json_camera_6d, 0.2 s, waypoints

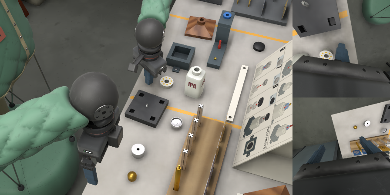R -94 127 924, 0 62 78, 31 -74 59, 110. L 9 -57 1397, 0 62 78, -65 -60 47, 0. Camera 1873, 0 -62 -78
{"right": {"position": [-0.094, 0.127, 0.924], "rotation": [-0.951, -0.244, 0.189, 0.308, -0.745, 0.592], "gripper": 0.110}, "left": {"position": [0.009, -0.057, 1.397], "rotation": [-0.763, 0.504, -0.404, -0.647, -0.600, 0.471], "gripper": 0.000}}

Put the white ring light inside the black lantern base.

{"right": {"position": [-0.094, 0.127, 0.925], "rotation": [-0.951, -0.243, 0.189, 0.308, -0.744, 0.592], "gripper": 0.110}, "left": {"position": [0.013, -0.058, 1.396], "rotation": [-0.780, 0.489, -0.392, -0.626, -0.614, 0.481], "gripper": 0.040}}
